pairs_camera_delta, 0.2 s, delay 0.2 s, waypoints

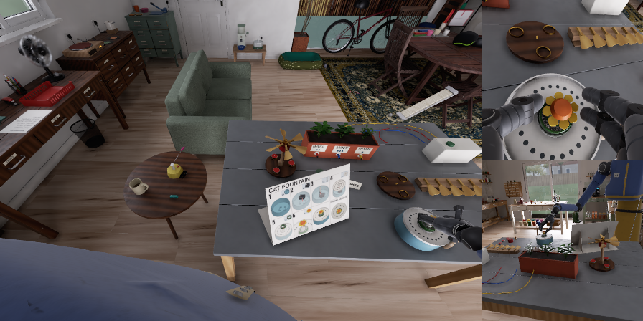R 841 253 825, 42 4 91, 89 17 -42, 51, tips 0 -37 177, 15 35 178, -15 36 178. Base. Camera 1714, -1 -66 -75

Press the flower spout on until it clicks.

position x=-14 y=-24 z=-12 grip=+1 thumb thumb_x=+0 thumb_y=+0 thumb_z=+0 index index_x=+0 index_y=+0 index_z=+0 middle middle_x=+0 middle_y=+0 middle_z=+1 | base forward=+0 left=+0 turn_left=+0.0
